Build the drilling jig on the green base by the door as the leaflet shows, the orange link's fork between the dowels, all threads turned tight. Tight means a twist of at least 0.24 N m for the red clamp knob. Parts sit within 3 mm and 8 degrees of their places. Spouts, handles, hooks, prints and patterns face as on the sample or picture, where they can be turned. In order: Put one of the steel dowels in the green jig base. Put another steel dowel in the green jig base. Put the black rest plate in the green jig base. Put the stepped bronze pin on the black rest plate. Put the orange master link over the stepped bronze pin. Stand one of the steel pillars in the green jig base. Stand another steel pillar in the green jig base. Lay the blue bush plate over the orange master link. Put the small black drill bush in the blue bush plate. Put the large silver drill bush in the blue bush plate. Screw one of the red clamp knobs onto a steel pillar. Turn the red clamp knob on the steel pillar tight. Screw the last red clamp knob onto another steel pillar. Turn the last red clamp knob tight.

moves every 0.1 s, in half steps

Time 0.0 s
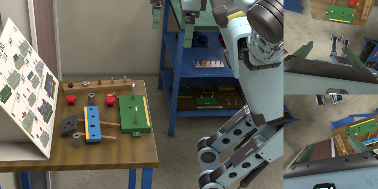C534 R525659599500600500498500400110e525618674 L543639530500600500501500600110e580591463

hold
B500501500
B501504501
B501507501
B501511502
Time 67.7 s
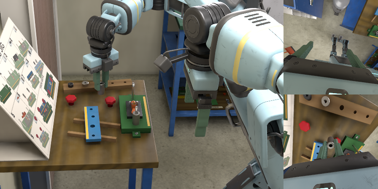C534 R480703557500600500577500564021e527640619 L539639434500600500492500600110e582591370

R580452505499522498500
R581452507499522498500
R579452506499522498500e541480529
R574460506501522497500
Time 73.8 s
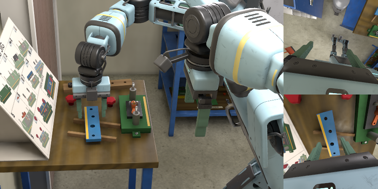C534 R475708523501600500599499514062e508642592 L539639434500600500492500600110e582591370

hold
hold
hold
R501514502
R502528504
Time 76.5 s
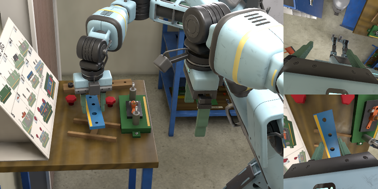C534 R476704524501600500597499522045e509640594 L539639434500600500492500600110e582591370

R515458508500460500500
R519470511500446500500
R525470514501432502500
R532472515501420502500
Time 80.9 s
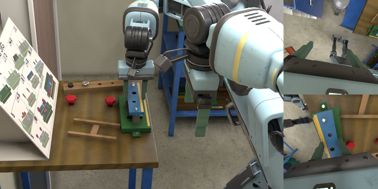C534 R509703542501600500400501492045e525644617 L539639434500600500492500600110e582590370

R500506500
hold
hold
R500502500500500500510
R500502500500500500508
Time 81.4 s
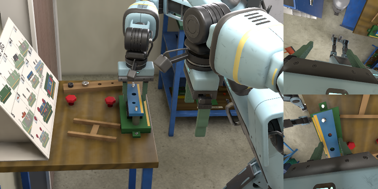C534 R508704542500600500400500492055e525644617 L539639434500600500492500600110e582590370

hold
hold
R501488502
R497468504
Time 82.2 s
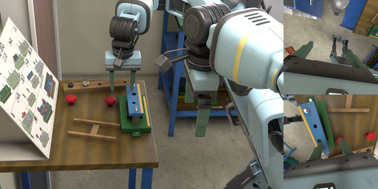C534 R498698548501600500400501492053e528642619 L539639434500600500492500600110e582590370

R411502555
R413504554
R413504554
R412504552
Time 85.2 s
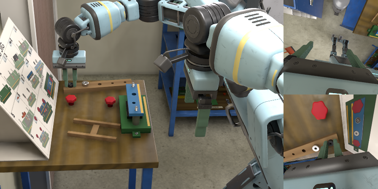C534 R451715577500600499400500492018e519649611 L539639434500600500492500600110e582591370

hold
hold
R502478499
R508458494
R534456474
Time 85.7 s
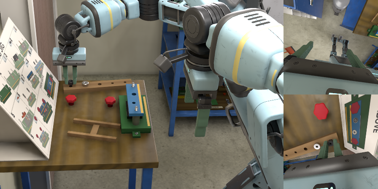C534 R451711577500600499400500492018e520648612 L539639434500600500492500600110e582591370

R564466453
R580472441
R585474436
R585476436e513484514
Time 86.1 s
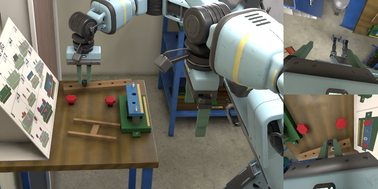C534 R465705567500600500400500492018e524645617 L539639434500600500492500600110e582591370

R586476435e508484507
R587476437e504486503
R587478437
R586478435
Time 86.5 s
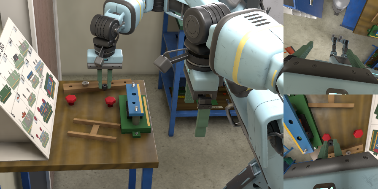C534 R486699552500600500400500492018e526642618 L539639434500600500492500600110e582591370

R584476434
R586476435
R582480440
R560496455e480490477
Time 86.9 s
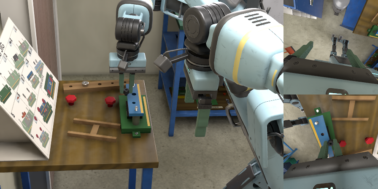C534 R501695540500600500400500492018e522640614 L539639434500600500492500600110e582591370

R538514473e486500485
R516516488e493502490
R505510496
hold
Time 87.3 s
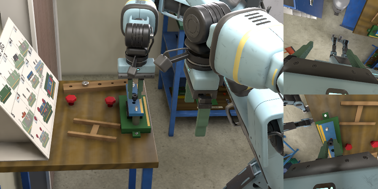C534 R508697535500600500400500492018e520640611 L539639434500600500492500600110e582590370

hold
hold
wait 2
R498500501
R496500500
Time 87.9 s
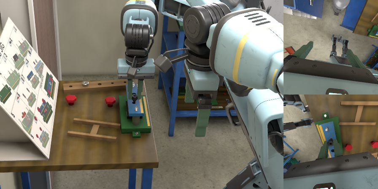C534 R508697535500600500400500492018e520640611 L539639434500600500492500600110e582591370

R496504500
R498506501
R500506500
hold
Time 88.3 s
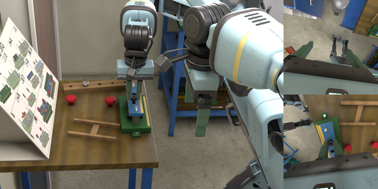C534 R508698535500600500400500492018e520641611 L539639434500600500492500600110e582591370

hold
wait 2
R502504499
R502510499
R500514500
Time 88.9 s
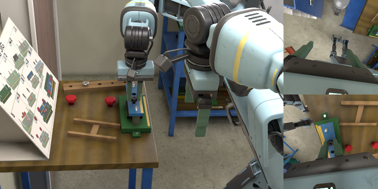C534 R508699535500600500400500492018e519641611 L539639434500600500492500600110e582591370

R498520501
R498528501
R496530502
R496530502
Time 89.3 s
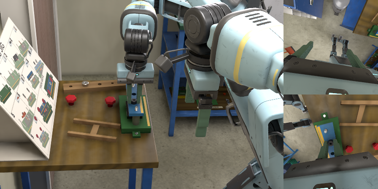C534 R508701535500600500400500492018e519642611 L540639433500600500492500600110e582591370

R496532502
R496534502
hold
hold
R498518501
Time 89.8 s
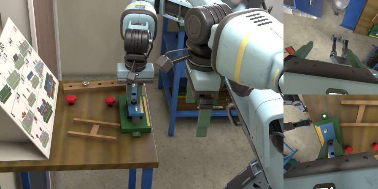C534 R508701535500600500400500492018e519643611 L540639433500600500492500600110e582591370

R500504500
R500500500
R500500500500502500510
hold
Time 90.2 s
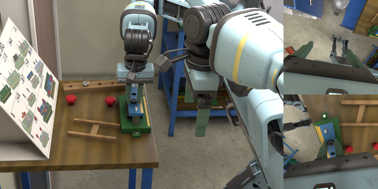C534 R508701535500600500400500492027e519643611 L539639434500600500492500600110e582591370

hold
hold
R500496500
R500480500
R495462504
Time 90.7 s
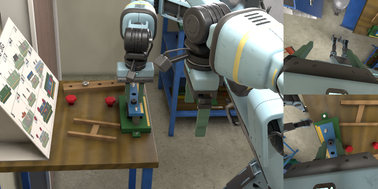C534 R508699535500600500400500493028e519642611 L539639434500600500492500600110e582591370

R473464527
R451478551499500498512
R439498566e533498535
R433510568
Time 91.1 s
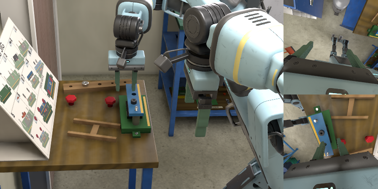C534 R501694542501600500400501493039e525640617 L539639433500600500492500600110e582591370

R432516569
R432516569
R432518571
R432518569
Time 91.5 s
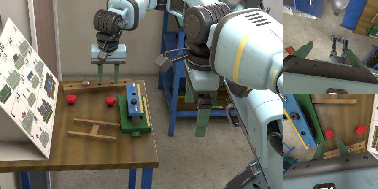C534 R484698559501600499400501492040e529642621 L539639434500600500492500600110e582591370

R432518569501502502500
R433516568
R435518568e496502497
R438520564e492500493
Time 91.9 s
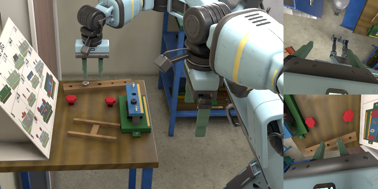C534 R470701573501600499400501493040e530644622 L539639434500600500492500600110e582591370

R457524544
R476528523
R491524509
hold
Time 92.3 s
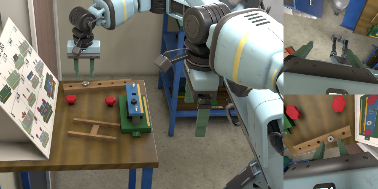C534 R464706580501600499400501493040e528645620 L539639434500600500492500600110e582591370

hold
R502500499
hold
hold
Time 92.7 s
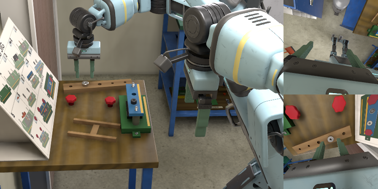C534 R464707580500600499400500493040e529646621 L539639434500600500492500600110e582591370

hold
R500516500502500499500
R501532502
R501538502
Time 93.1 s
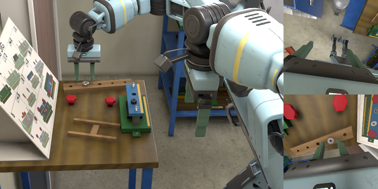C534 R464711580501600500400501493040e528647620 L539639434500600500492500600110e582591370

R500532500
R500520500
R500510500
R500504500
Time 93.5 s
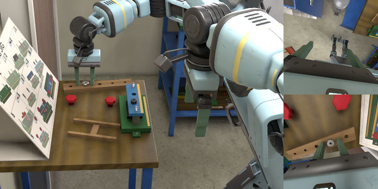C534 R464715580501600500400501493040e528649620 L539639434500600500492500600110e582591370

hold
R500500500500500500460
hold
hold
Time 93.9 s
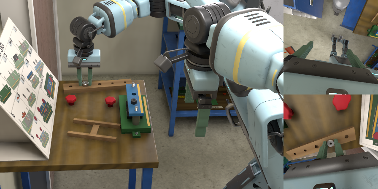C534 R464715580501600500400501493022e528649620 L539639434500600500492500600110e582591370

hold
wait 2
R502480499
R506460495
R526446481
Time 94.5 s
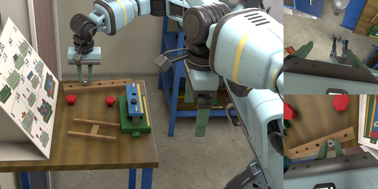C534 R464711580501600500400501493022e529647620 L539639434500600500492500600110e582591370

R549448463
R567458449
R578470442
R583476442e511486508
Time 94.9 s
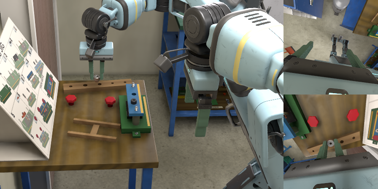C534 R477702570500600500400500493022e532645624 L539639434500600500492500600110e582591370

R582476440e507482505
R584476439
R583474437
R582478440
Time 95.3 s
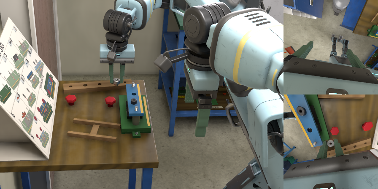C534 R495697557500600501400500493022e533642624 L539639434500600500492500600110e582591370

R576480442
R557496457
R534514474
R516518488
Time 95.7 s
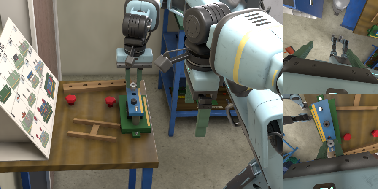C534 R508696548501600501400501493022e530641621 L539639433500600500492500600110e582591370

R505510496
hold
hold
hold
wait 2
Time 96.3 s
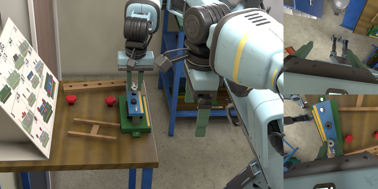C534 R508697548501600501400501493022e529642621 L539639434500600500492500600110e582591370

R498504501
R498506501
R498504501
hold
R500500500
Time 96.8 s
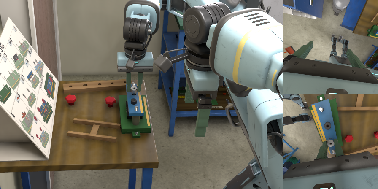C534 R508698548501600501400501493022e529642621 L539639434500600500492500600110e582591370

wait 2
R500504500
R502508499
R500514500
R498520501
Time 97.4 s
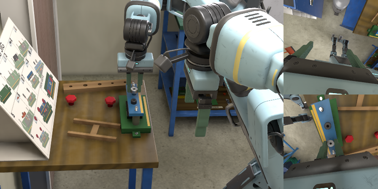C534 R508699548501600501400501493022e529643621 L539639434500600500492500600110e582591370

R497528499
R496534502
R496536502
R496536502e497508499
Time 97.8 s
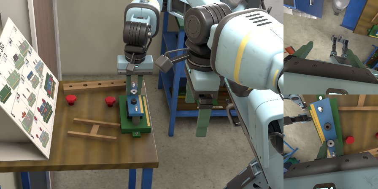C534 R508701548501600500400501493022e529644621 L540639433500600500492500600110e582591370

hold
R496534502
hold
hold
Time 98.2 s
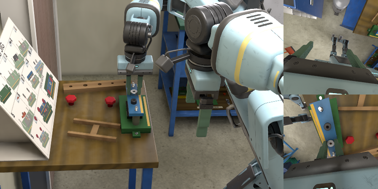C534 R508701548501600500400501493022e529643621 L540639433500600500492500600110e582592370

R498518501
R500504500
R500500500
R500500500502500499510
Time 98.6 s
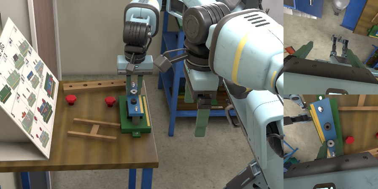C534 R508701548501600500400501493022e529643621 L539639434500600500492500600110e582592370

hold
hold
hold
R500498500
R498480501500496500500
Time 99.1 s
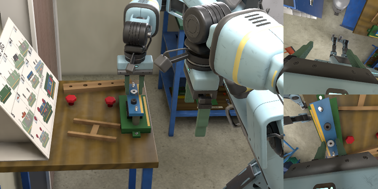C534 R508701548501600501400501493032e529643621 L539639434500600500492500600110e582592370

R495464503500488500500
R483468506498468501500
R472484511500444500518
R461494515500426500500e503494501
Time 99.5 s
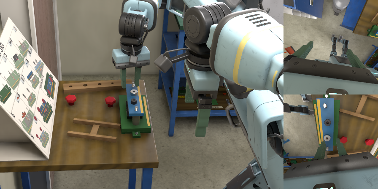C534 R504695549500600501405501470033e529641621 L539639434500600500492500600110e582592370

R454498516500416500500
R452500517500410500500
R457508517500410500500
R461510515500420500500
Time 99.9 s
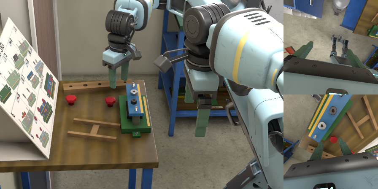C534 R494695553500600500447500415050e529641621 L539639434500600500492500600110e582590370

R466516512500434500500
R473528509500448500500
R481536507500460500500
R489542505500474500500e496510497
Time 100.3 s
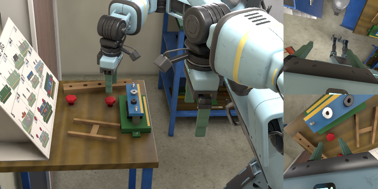C534 R489700554501600500478500402050e528644620 L539639434500600500492500600110e582590370

R495542503500486500500
R496530502
hold
R500504500
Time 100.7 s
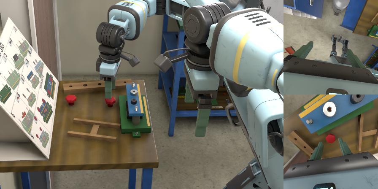C534 R488707555501600500484500401050e528646620 L539639434500600500492500600110e582591370

hold
hold
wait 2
R500514500
R500530500
